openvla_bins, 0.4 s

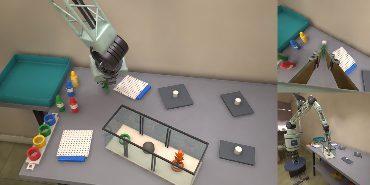R -138 -49 1119, -16 22 96, 96 -21 20, 23. Base. Camera 1653, 0 -69 -72

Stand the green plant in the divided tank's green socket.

128 132 134 129 126 126 33 128 128 128
